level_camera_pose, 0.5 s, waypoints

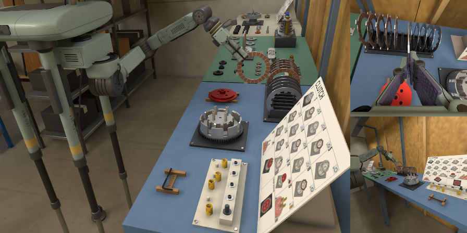R 259 383 1190, 65 70 -29, -27 -14 -95, 2. Base. Camera 605, -4 49 87, 100 8 0
R565596548565570471473486405002 B500500500

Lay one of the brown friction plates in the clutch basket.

R543597524552556436484433428000
